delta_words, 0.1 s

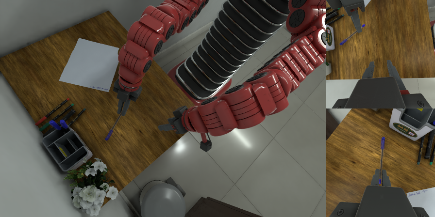R -63 605 205, -20 92 -35, -91 -4 41, 6. L 96 559 151, -34 93 15, 75 17 63, 35. Camera 1400, 14 93 35, 99 -15 0

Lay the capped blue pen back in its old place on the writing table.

R left 4 down 7 near 12 tipnear 2 cw 12 close 6 L right 0
